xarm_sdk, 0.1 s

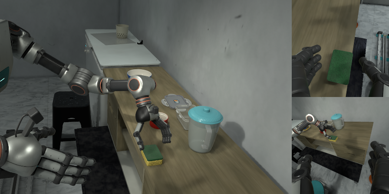R 525 -414 328, 57 70 -43, 72 -68 -15, 126, tips 0 -75 145, 23 74 147, 0 74 147, -23 74 147. L 732 -2 85, 33 -50 -80, -89 -45 -9, 87, tips 0 53 145, 23 -51 147, 0 -51 147, -23 -51 147. Base. Camera 699 -920 717, -1 90 -43, 100 5 7
right.set_servo_cartesian([525.2, -414.5, 328.4, -160.6, -62.7, 29.3])
right.set_gripper_position(850)
right.move_thumb(0.0, -75.3, 145.1)
right.move_index(23.0, 73.6, 146.7)
right.move_middle(0.0, 73.6, 146.7)
right.move_ring(-23.0, 73.6, 146.7)
left.set_servo_cartesian([731.8, -2.1, 84.8, -173.8, -36.5, -66.8])
left.set_gripper_position(583)
left.move_thumb(0.0, 52.9, 145.0)
left.move_index(23.0, -51.0, 146.8)
left.move_middle(0.0, -51.4, 146.6)
left.move_ring(-23.0, -51.1, 147.0)
base.move(0.0, 0.0, 0.0)

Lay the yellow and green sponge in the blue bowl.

right.set_servo_cartesian([525.3, -414.5, 328.3, -160.6, -62.7, 29.3])
left.set_servo_cartesian([731.6, -2.1, 63.7, -173.9, -36.5, -66.7])
left.set_gripper_position(537)
left.move_thumb(0.0, 48.4, 145.0)
left.move_index(23.0, -49.0, 146.8)
left.move_middle(0.0, -49.4, 146.6)
left.move_ring(-23.0, -50.1, 147.0)
base.move(-0.1, 0.2, 0.0)
